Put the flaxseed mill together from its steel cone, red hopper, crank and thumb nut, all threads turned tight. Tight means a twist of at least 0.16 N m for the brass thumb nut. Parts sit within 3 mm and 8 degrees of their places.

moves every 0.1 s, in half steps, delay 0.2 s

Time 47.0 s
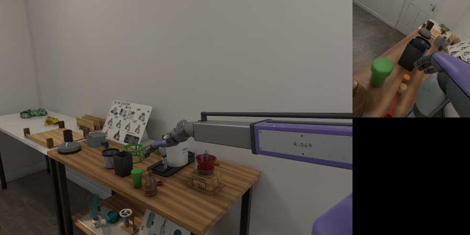C514 R472622521478597491418486555093t515482618i521612614m504613618r487613615l471610593e523574493

hold
R503498499500500500500
hold
hold
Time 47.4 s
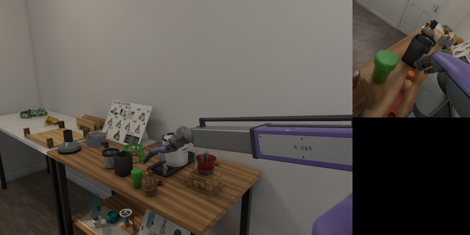C514 R472627521477597491418485555093t515482618i521612614m504613618r487613615l471610593e524578493

R502522501
R502546501
R502554501
R503546499
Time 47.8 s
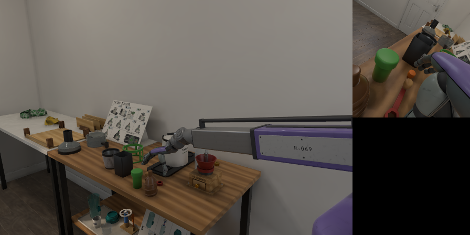C514 R472632521477597491418485555093t515482618i521612614m504613618r487613615l471610593e523582494

R503538499
R503530499
R503516499
hold
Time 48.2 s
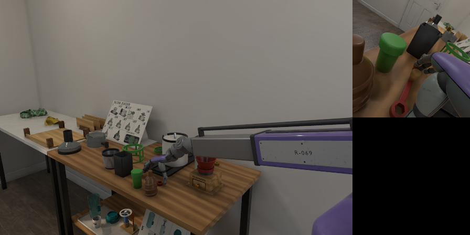C514 R472640521477597491418485555093t515482618i521612614m504613618r487613615l471610593e523590494

hold
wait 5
Rt500503502i500498502m500497502r500497502l500497502
Rt500504503i500496503m500496503r500496503l500496503
Rt500504502i500495503m500496503r500496503l500496503
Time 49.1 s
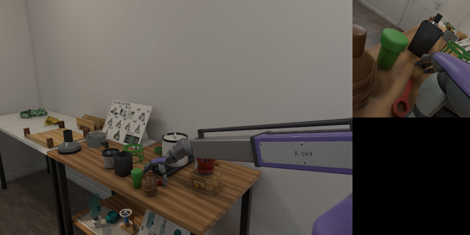C514 R472641521477597491418485555093t515483618i521611615m504612618r487613615l471609593e523590494

Ri500499500m500495502r500494503l500495503
Rt500503501m500495502r500493502l500495503
Rt500503501m500495501r500493501l500496503
Rt500504502m500496501
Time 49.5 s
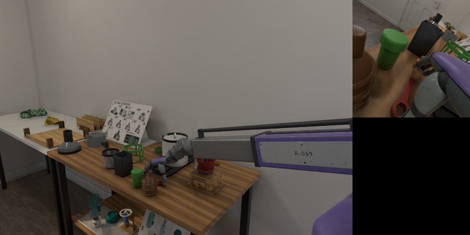C514 R472641521477597491418485555093t515485620i521609616m504606622r487606619l471602598e523590494

Rt500505502r500495500
Rr500495500l501498501
Rt500507501i500498501m500497501r500501500
Rt500511502i500496502m500495501
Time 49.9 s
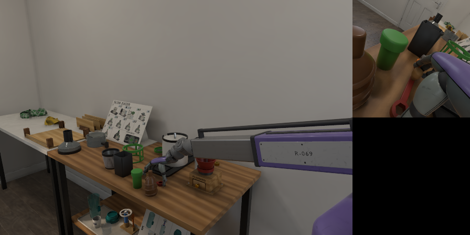C514 R472641521477597491418486555093t515486621i521609616m504604622r488598619l471600599e523590494

Rt499514502i500494502m500493501
Rm500491501
Rt499513502i500495501m500490501r500499500
Ri499496501
Rt498513502i499497501m501490501
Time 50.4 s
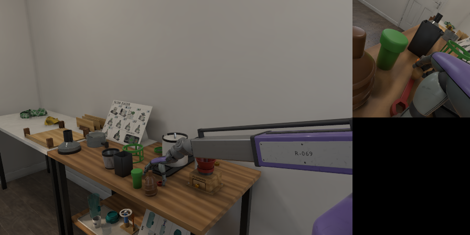C514 R472641521477597491418486555093t516489622i522605617m503604622r487600619l472599600e523590494

hold
R500494500
R502472501
R504442500
R519416498
R535406496
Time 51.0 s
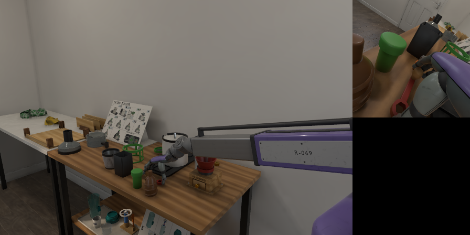C514 R472636521477597491418486555093t515489622i521605617m503604622r487600619l472599600e523585494

R559416497500502500500
R579428497
R589434498
R592436497498502499500t498512502m502490502
